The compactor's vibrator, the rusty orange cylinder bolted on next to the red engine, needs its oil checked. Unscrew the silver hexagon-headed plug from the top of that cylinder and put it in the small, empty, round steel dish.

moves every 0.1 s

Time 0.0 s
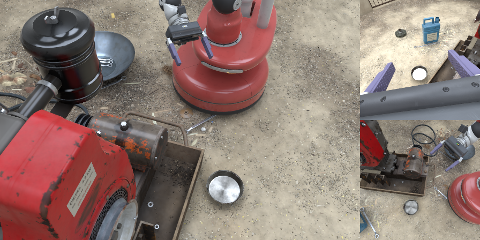C552 R511683455536538415411487456110e531588532

R500499500500500500490
R494502498503501499500
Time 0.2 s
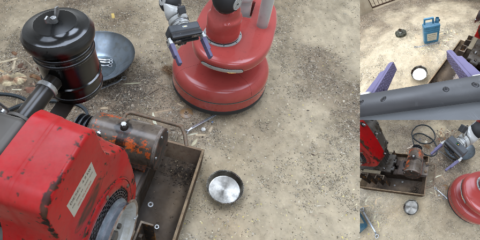C552 R511683455536539415411487456100e531588532

R486505494508502499485
R477509489513504498500
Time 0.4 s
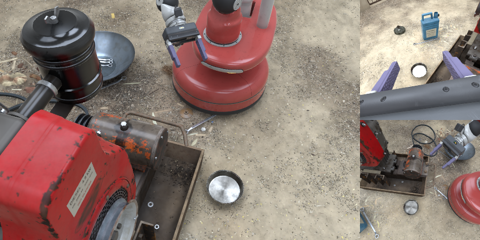C552 R507684453535544417410491457090e530588532

R469513485518506497490
R465515484521507497500
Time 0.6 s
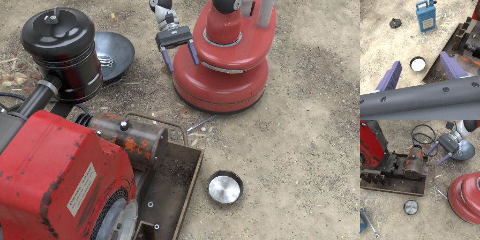C552 R500688450533555423408500461080e528589529

R464515484521508497491
R464515484521509498500
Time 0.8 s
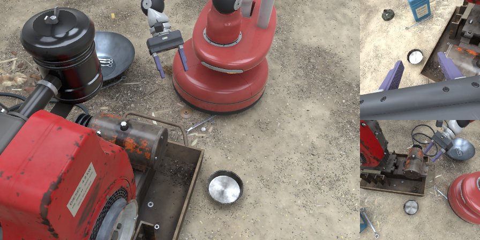C552 R492691446530566431406508467071e525590525

R463515484521510499490
R464515484520511499500
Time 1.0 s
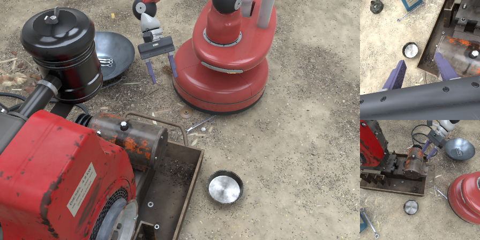C552 R484694443526576440404513476061e522592520

R464516485520512500490
R464517486519512501500
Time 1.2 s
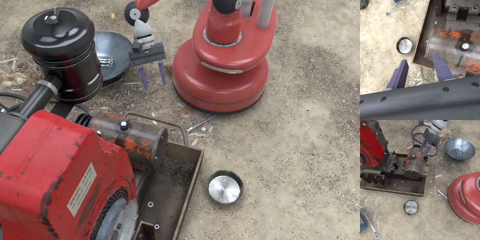C552 R477698439521584450402517486050e519595514

R465517485519512501490
R465518486519513502500
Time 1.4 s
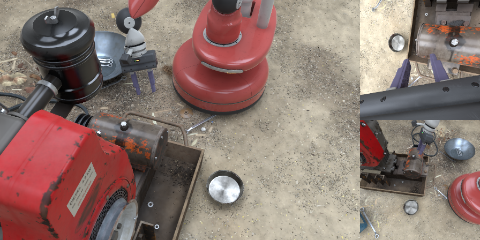C552 R471701437518589458402517494040e516599506

R466519486519513503500
R467521487518513504500
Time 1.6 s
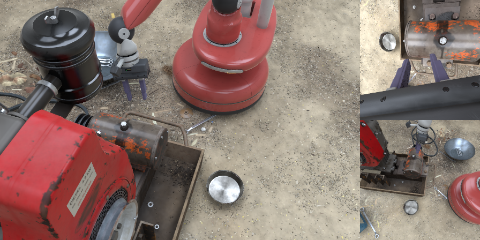C552 R461706433512595473401515509040e515605497

R468523487518514504500
R472523489516513505500
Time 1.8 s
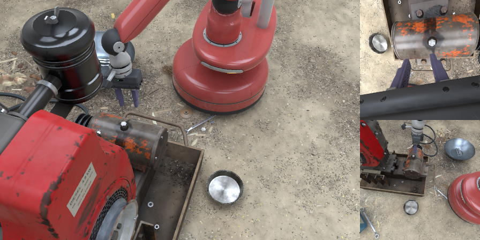C552 R454712430507599485403510521040e513612488

R478523492514511505500
R485520496511509504500
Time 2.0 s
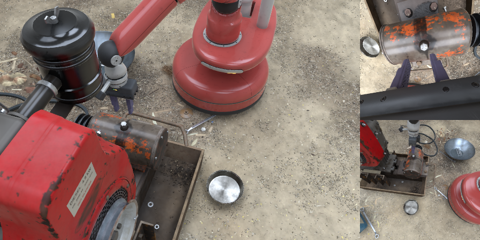C552 R450717429503600494404505529040e512619481

R492517499508507504500
R497511500504504503500
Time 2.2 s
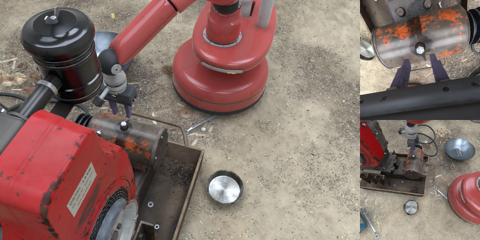C552 R449720429501600499405501532040e512623477

hold
hold
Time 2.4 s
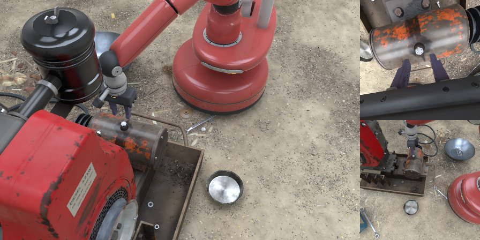C552 R449721429500600500406500534040e512624476

hold
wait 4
R501498501
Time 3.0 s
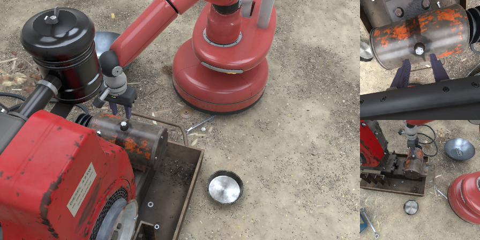C552 R449721429500600500406500534040e512624476

hold
hold
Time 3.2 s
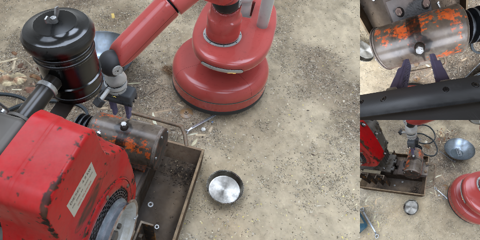C552 R449720429500600500406500534040e513624476

hold
R499514498
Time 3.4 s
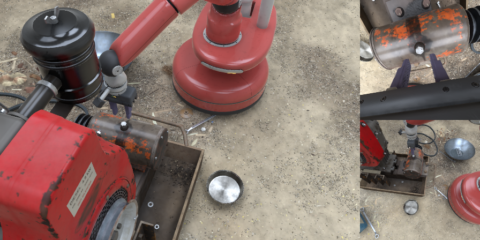C552 R449720429500600500406500534040e513624476

R498528497500499500492
R498531497
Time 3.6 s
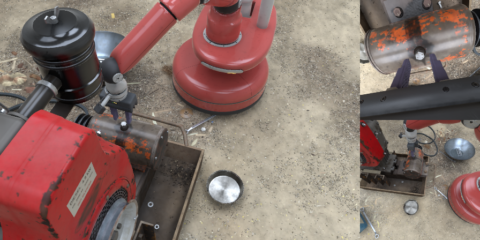C552 R448728428500600500405500533033e511627474

R499523499500499500500
R500514500
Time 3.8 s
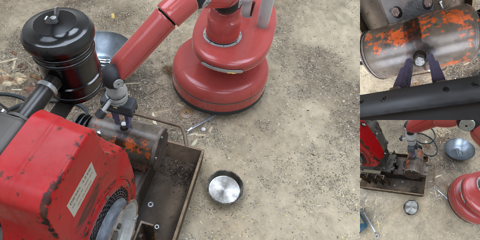C552 R448733428500600500405500532032e510630472

R500507501
hold
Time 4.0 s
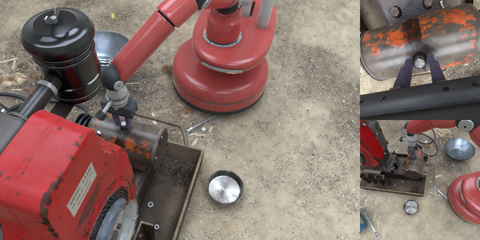C552 R448734428500600500405500532032e510631472

hold
R500499500500500500468
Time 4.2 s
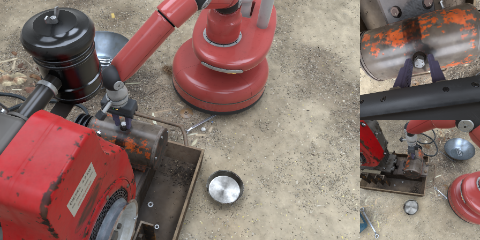C552 R448734428500600500405500532032e510631472

hold
hold
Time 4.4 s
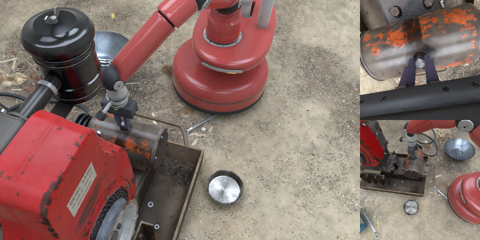C552 R448734428500600500405500532018e510631472

hold
R500499501500496500500
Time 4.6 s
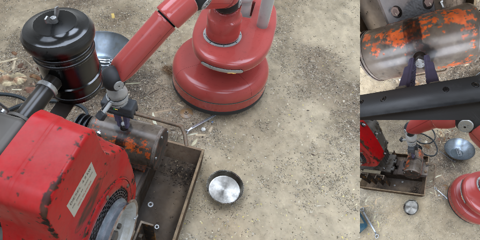C552 R448734428500600500405500532018e510631472

R500499501500476500500
R500499501500456500500
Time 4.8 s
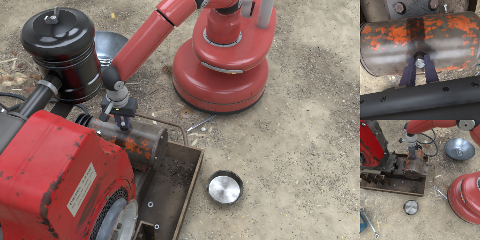C552 R448734428500600500400500509018e509631473

R500499501500445500500
R499499501500443500500
